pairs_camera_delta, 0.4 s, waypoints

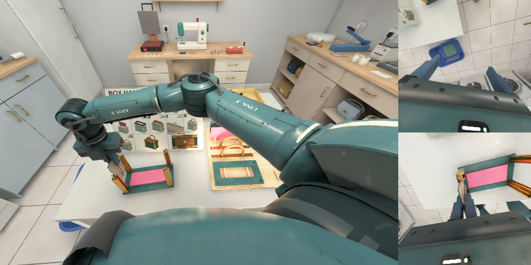R -293 101 494, 0 69 72, 99 -12 12, 7. L -547 18 198, 0 69 72, -39 66 -64, 110. Base. Head -29 46. Camera 580, 0 -70 -72

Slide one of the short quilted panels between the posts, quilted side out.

R: position x=+0 y=+32 z=+33 rotation rx=+0.0 ry=-0.1 rz=+0.1 grip=-7 | L: position x=+0 y=+0 z=+0 | head pan=+0.1 tilt=+0.0
